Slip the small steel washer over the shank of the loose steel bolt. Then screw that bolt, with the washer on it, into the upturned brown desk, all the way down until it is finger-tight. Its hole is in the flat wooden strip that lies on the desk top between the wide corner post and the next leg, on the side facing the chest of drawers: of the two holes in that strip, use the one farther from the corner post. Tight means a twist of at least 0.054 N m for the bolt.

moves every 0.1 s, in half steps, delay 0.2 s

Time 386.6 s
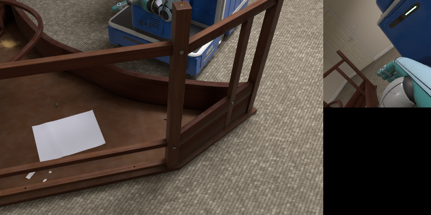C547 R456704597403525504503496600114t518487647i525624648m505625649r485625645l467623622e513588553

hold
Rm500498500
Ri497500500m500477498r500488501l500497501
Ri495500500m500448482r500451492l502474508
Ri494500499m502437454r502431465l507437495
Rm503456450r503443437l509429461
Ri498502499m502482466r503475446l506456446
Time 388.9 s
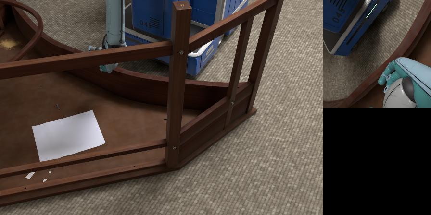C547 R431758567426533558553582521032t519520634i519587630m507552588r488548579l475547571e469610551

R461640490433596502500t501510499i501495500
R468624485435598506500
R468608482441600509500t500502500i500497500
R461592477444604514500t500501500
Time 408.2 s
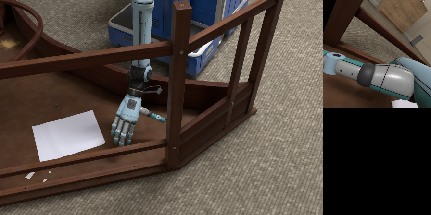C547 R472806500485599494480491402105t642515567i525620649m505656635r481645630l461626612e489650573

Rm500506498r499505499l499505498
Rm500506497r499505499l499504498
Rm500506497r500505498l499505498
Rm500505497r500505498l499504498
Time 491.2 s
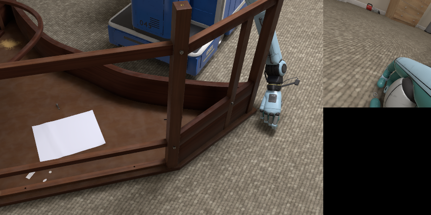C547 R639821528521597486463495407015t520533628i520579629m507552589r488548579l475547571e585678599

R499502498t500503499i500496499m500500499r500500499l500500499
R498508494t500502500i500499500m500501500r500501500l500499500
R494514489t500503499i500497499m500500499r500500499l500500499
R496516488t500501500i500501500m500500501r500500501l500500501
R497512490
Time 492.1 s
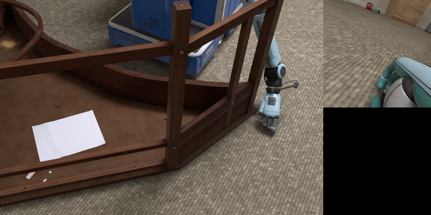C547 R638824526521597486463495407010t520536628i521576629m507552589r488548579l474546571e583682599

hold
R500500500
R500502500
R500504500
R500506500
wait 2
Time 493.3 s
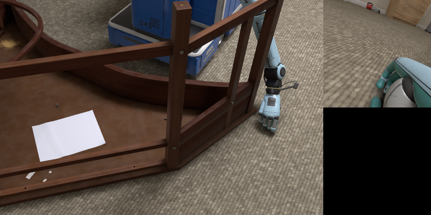C547 R638825526521597487463495407009t520536628i521575630m507552589r488548579l474546571e583683599

Ri501495500
Ri501494499
Rt500503500i501494499
Rt500504500i500495500
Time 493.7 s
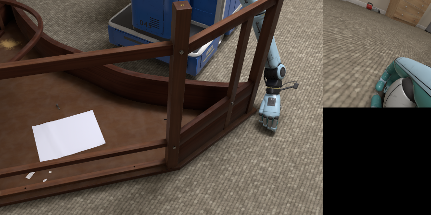C547 R638825526521597486463495407002t520540628i522569630m508552589r488548579l474546571e583683599

Rt500504500i500496500
Rt500501500i500497500
Rt500501499i500499499m500500499r500500499l501500499
Rt501504498i501497498m500500496r500500496l501500497
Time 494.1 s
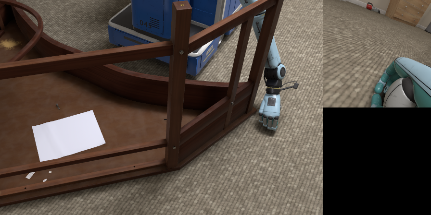C547 R638825526521597486463495407000t521542628i522563630m508552589r488548579l474546571e583683599

Ri501497498
Rm500500496r500500496l501500497
Rt500502500i500498500m500500496r500500496l501501497
Rm500500496l501501497
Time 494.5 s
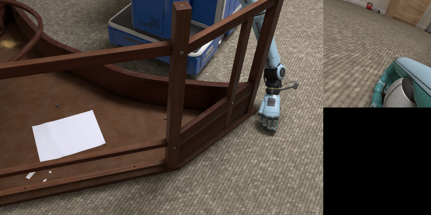C547 R638825526521597486463495407000t521545627i523560628m508552585r488548576l475547568e582683599

Rt500503499m500500496r500500497l500500497
Rt500503499m500500496r500501497l500500497
Rt500502500m500500498r500501498l500501499
R500494500t500499500i500503500m500500501r499501501l500500501
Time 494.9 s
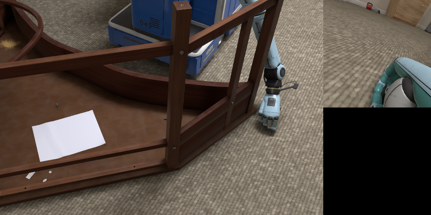C547 R638825526521597486463495407000t521545627i523560629m508552580r489548571l475547564e582683599

R498488501t500494501i499511501m500500503r500498503l500500504
R500482503t500490501i498515501m500500508r500499507l500499503
R501482504i498512501
R502486509t500495500m500500506l500500502
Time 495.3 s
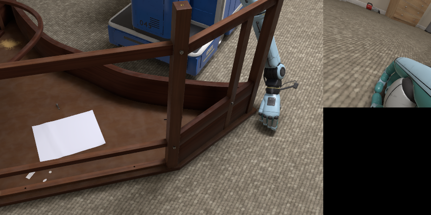C547 R638824526521597486463495407000t521542628i522567629m508552581r488547573l474547566e583682599

R505488509r500501502l500500502
Rl500500502
Rl500500502
hold
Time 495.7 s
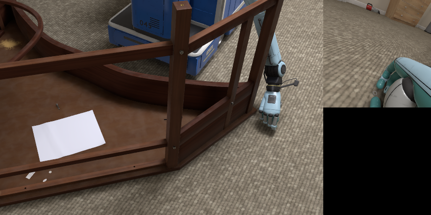C547 R638822527521597486463495407010t521535628i521576630m508552588r489548578l474547569e584678599

hold
Rl501499501
hold
R499502496
R497510490502500499500
R496514485
R496514485
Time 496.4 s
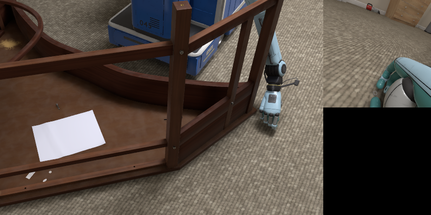C547 R638822527521597486463495407011t521535628i521576630m508552588r489548579l475546571e585678599

R497510490502500499500
hold
R500502497
hold
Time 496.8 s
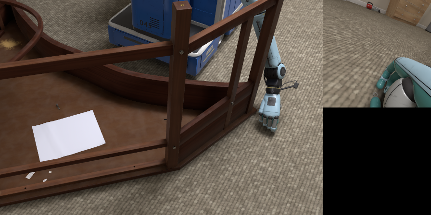C547 R638824525521597487463496407011t521535628i521576630m508552588r489548579l475546571e583681598

hold
hold
R500502500
R500504500
R498508501
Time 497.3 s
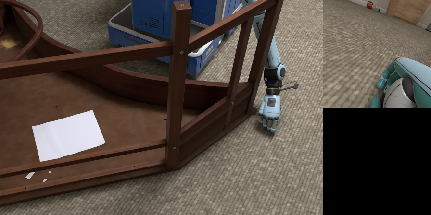C547 R638824525522597488463496407011t521535628i521576630m508552588r489548579l475546571e583682598

R500506500
R498506501
R498504501
hold
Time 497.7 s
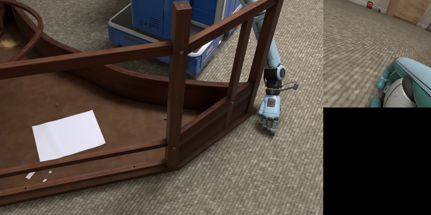C547 R638825525522597488463496407011t521535628i521576630m508552588r489548579l475546571e582683598

hold
Rt500503501i500496500
Rt500504501i501494500
hold
Ri501494499
Rt500503500i500494500
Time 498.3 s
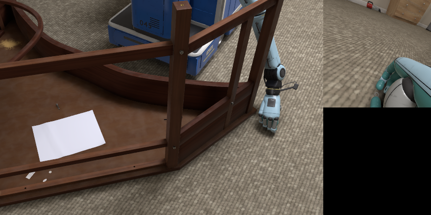C547 R638825525522597488463497407007t520536628i521572630m508552588r489548579l475546571e582683598

Rt500503500i500495500
Rt500504500i500495500
Rt500504500i501495500
Rt500505500
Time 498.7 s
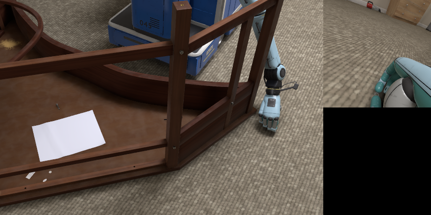C547 R638825525522597488463497407002t521538628i522565630m508552588r489548579l475546571e582683598

Rt500501500i500499499
Rt500503499i500497498m499500499r500500499l500501499
Rt501504498i501496497m500500496r500500496l500500497
Rl501500497
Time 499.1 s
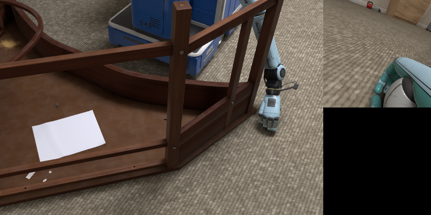C547 R638825525522597488463496407000t521540628i522563631m508552588r489548578l475546571e582683598

Rt500505498i501495497m500500496r499500496l501501497
R497504500m500500496r499500497l501501497
Rm500500496r500500497l500500497
Rm500500496r500501497l500500497
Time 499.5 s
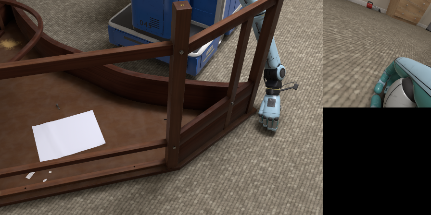C547 R638825525522597488463496407000t521539628i523563630m508552583r488548574l475547567e582683598

hold
Rt500505499m500501497r500501498l500501498
R497498500t500504499i500496498m500501499r500501498l500501499
R497492500i500497498m500500501r500501500l500501500
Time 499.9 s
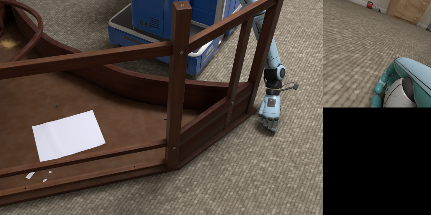C547 R638825525522597488463496407000t521539628i522563630m508552579r488549571l475547564e582683598

R497484500m500500502l500500501
R498480501t500503499m500500503r500500502l501500502
R500482500i500497499m500500503r500499503l501499502
Rl501499502
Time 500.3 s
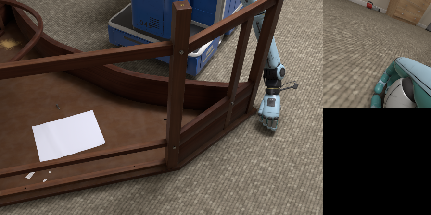C547 R637824525522597488463496407000t521540628i522563630m508552579r488550570l474548564e583681597

Rm500500502r500500502l500499502
Rm500500502
Rt500502499r500500501l500500501
hold
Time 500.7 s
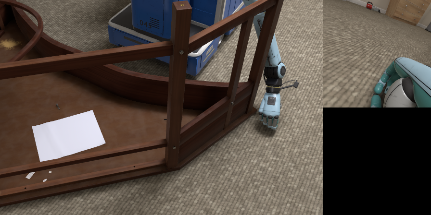C547 R637822525522597488463496407000t521540628i522563631m508552582r489549574l475547567e584678597

R505496503501496504500m499500501r500500501
R513492510499490508500l501500501
R524478524500488513500
R534464542503490513500m500500501e537458517
R540446563506500511500
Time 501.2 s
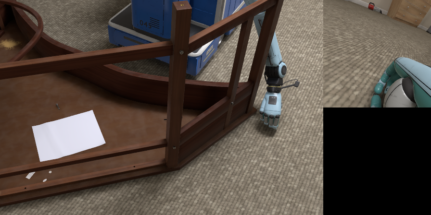C547 R638822526519597488466495406000t521539628i522563631m507552584r489549575l475547567e584678597

R540434586512516506500
R533420602517534499500
R522412613519548492500
R502406618518556491500
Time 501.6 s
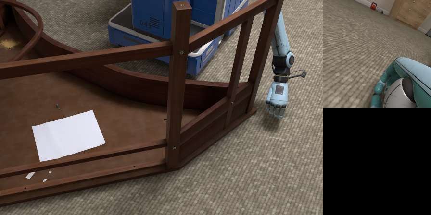C547 R645813537514599491465497407000t521539628i522563631m507552584r489549575l475547568e592668600

R484404621517560492500
R463402614513562494500
R442402603509560498500
R419406588503554500500
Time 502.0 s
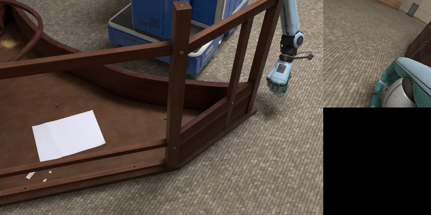C547 R645797557519598495437508423000t521539628i522563631m507552584r489549575l475547568e603646607

R400410570497544505500
R384416547492532509500
R371424524489520512500
R363432502487510513500
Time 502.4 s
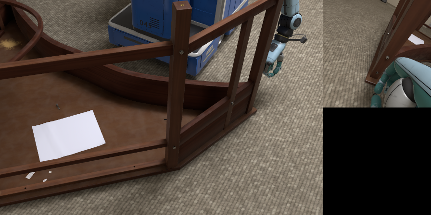C547 R632781571518598489417509444000t521539628i522563631m507552584r489549575l475547568e608625612

R359440484487500513500
R358448470487490513500
R358456460489482512500
R357466453492478509500
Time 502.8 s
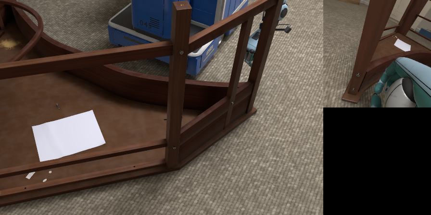C547 R609770571511598481414500448000t521539628i522563631m507552584r489549575l475547568e604611612

R357476446496478508500e420476438
R356486438501482507500
R358494432505490506500
R363502425505498503500
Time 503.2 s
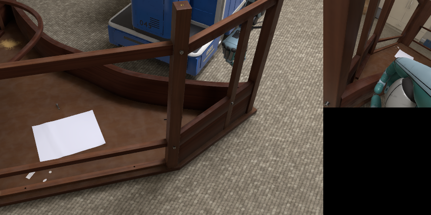C547 R585764562509597479422494438000t521539628i522563631m507552584r489549575l475547568e594603604

R367510420506508501500
R369518416506514498500
R374524409503520495500
R375532408502524493500
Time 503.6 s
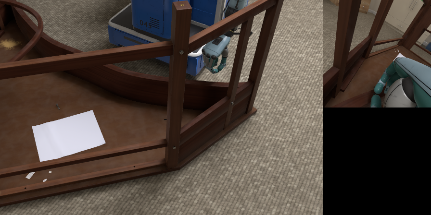C547 R562765550507598483423495437000t521539628i522563631m507552584r489549575l475547568e577602588

R379538407498528491500
R381544408497530490500
R381548408493532488500
R382554410492534486500
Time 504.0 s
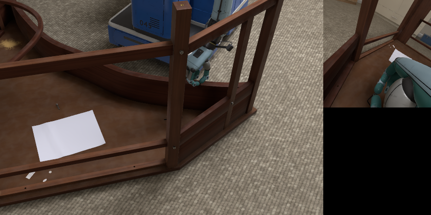C547 R542770535510598484415500448000t521539628i522563631m507552584r489549575l475547568e558605571

R385558410489534486500
R390558414487532487500
R398554420486528488500
R410548429485522491500
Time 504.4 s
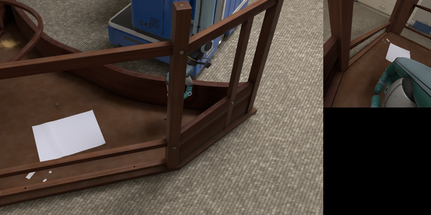C547 R522779519514596478407506465000t521539628i522563631m507552584r489549575l475547568e539614560

R422542437488518494500
R444532453490514497500
R468518472
hold
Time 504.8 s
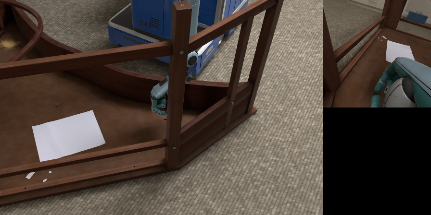C547 R508787507516594469403509476000t521539628i522563631m507552584r489549575l475547568e524624555

R496502498
hold
hold
R493506491
R483512483497498502500
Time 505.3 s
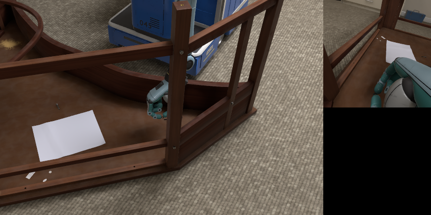C547 R505789504515593467403508478000t521539628i522563631m507552584r489549575l475547568e521627554

R471520470495496504500
R459528458493494503500
R444538443489494506500
R432548431488492507500e444578507
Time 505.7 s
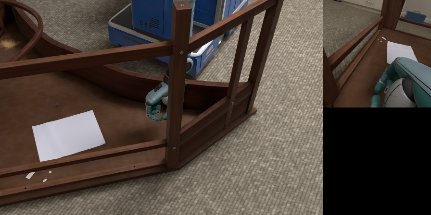C547 R503790502515593466403507477000t521539628i522563631m507552584r489549575l475547568e520630554

R423554423486492508500
R419556418486490508500
R420556416485490507500
R424558418486490508500
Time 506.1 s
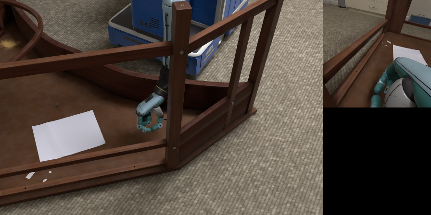C547 R492798491513591462404502473000t521539628i522563631m507552584r489549575l475547568e511642554

R438552419489494506500
R454544424491496505500
R473532434
R483526450
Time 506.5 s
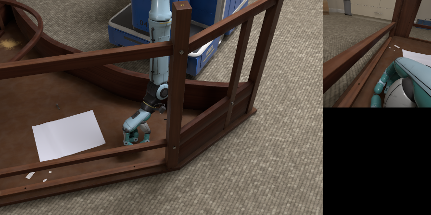C547 R480807476512589456406496467000t521539628i522563631m507552584r489549575l475547568e501658555

R491518463
R494512474
R499506486500500500500
R499502493
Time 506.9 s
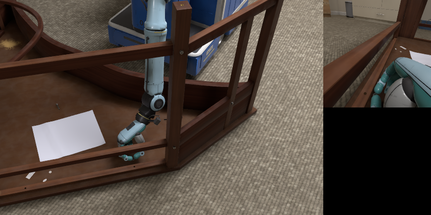C547 R476812466511588454406495467000t521539628i522563631m507552584r489549575l475547568e498668556

hold
hold
R504502492
R508502484
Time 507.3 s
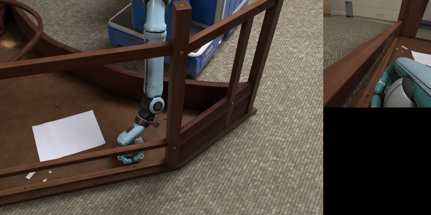C547 R475813465511588454406495467000t521539628i522563631m507552584r489549575l475547568e498670556

R509504480
R506502482
R506502485
R504502489
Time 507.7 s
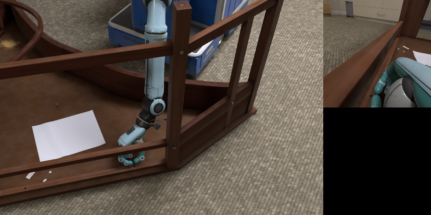C547 R476814462511588454406495467000t521539628i522563631m507552584r489549575l475547568e499672555

hold
hold
hold
hold
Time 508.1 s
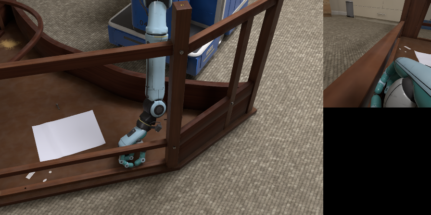C547 R477814460511588454406495467000t521539628i522563631m507552584r489549575l475547568e499673555

R500502500
R500504500
hold
R500504500
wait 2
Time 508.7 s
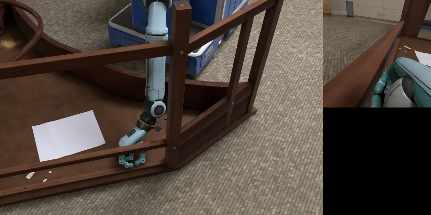C547 R477815460511588454406495467000t521539628i522563631m507552584r489549575l475547568e499674555

hold
R500500497
R500502497
hold
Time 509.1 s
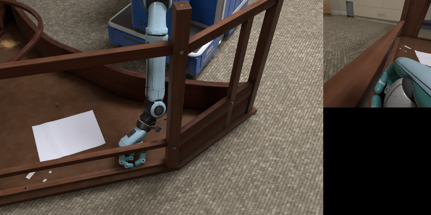C547 R477815460511588454406495467000t521539628i522563631m507552584r489549575l475547568e499674555

hold
hold
hold
R500500503
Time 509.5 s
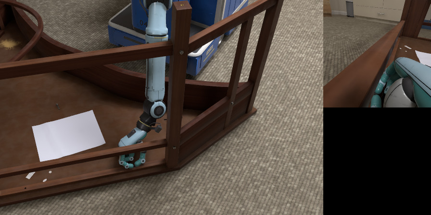C547 R477815460511588454406495467000t521540628i522563631m507552584r489549575l475547568e499674555

hold
hold
hold
Rt500501500i501498499
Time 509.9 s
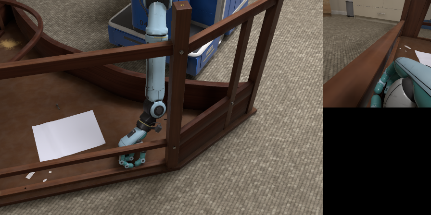C547 R477815460511588454406495467000t521540628i522563631m507552584r489549575l475547568e499674555

Ri500499500
Rt500499500i500501500
hold
Rt500498500i500501500
Rt500498500i500502500
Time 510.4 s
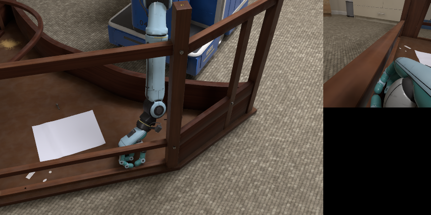C547 R477815460511588454406495467000t521540628i522563631m507552584r489549575l475547568e499674555

Rt500496500i499504500
Rt500492502i499508500m500500501r500500501l500500501
Rt499489502i498511499m500500502r500500502l500500502
Rt499491501m500500503
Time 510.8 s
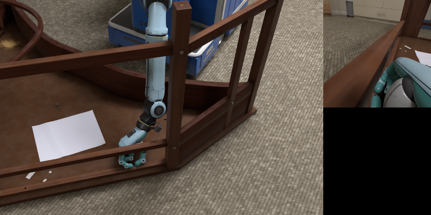C547 R477815460511588454406495467003t521538628i522566631m507552584r489549575l475547568e499674555

R501502502t499494499r500499502l500500502
Rt499497499m500500502
Rr500499502
Rt498500499
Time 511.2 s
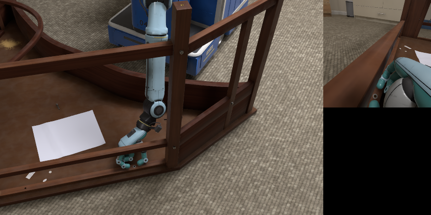C547 R477815460511588454406495467018t521528628i521576630m508552587r489549577l475547570e499674555

Rt498501499
hold
Rt499502500
Rt500502500
Rt500502501
Rt500502501
hold
Rt500501502
